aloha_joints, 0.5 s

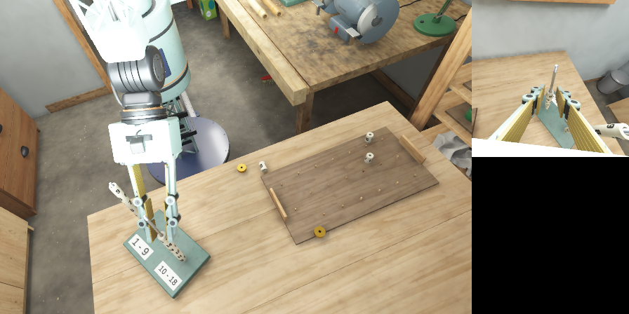R joints 0 45 133 22 -40 -1, 792 -88 212, 62 -25 -74, -37 -93 0, 32. Torso joints 240. Camera 1100 46 805, -57 12 -81, 36 93 -12
[0.008, 0.791, 2.323, 0.383, -0.706, -0.015, 0.18, 0.240]

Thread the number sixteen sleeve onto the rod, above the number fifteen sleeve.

[-0.089, 0.796, 2.460, 0.359, -0.839, 0.065, 0.18, 0.240]
